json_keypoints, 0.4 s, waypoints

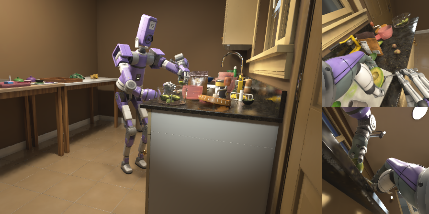R 581 -2 945, 99 -9 13, -15 -20 97, 0, tips 15 38 124, 21 51 126, 4 51 124, -12 49 122. L 599 67 984, 4 -15 -99, -99 10 -6, 67, tips 14 -3 124, 24 -84 125, 6 -85 125, -10 -40 64. Base. Camera 1826 -1089 1099, -78 60 -19, 61 79 4
{"right": {"points": [462.3, 8.7, 928.8, 582.2, -0.3, 935.1, 579.2, -4.3, 954.5], "thumb": [15.2, 37.8, 124.0], "index": [21.3, 51.3, 125.9], "middle": [3.7, 50.9, 124.4], "ring": [-12.5, 48.7, 122.1]}, "left": {"points": [594.5, 85.4, 1102.9, 556.5, 71.8, 981.9, 642.4, 62.8, 986.8], "thumb": [14.5, -2.9, 124.1], "index": [24.2, -83.8, 125.5], "middle": [6.5, -85.1, 125.2], "ring": [-9.8, -40.2, 63.8]}, "base": [0.0, 0.0, 0.000]}

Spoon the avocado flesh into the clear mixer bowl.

{"right": {"points": [462.4, 8.8, 928.8, 582.3, -0.2, 935.0, 579.3, -4.3, 954.3], "thumb": [15.9, 49.2, 119.8], "index": [20.5, 44.1, 123.8], "middle": [3.8, 49.8, 123.9], "ring": [-12.3, 45.7, 120.6]}, "left": {"points": [594.7, 85.2, 1093.5, 563.7, 70.8, 973.0, 634.9, 63.2, 976.9], "thumb": [14.7, -7.3, 125.0], "index": [24.1, -81.4, 125.4], "middle": [6.4, -83.4, 125.7], "ring": [-9.9, -40.3, 64.5]}, "base": [0.1, -0.1, 0.000]}
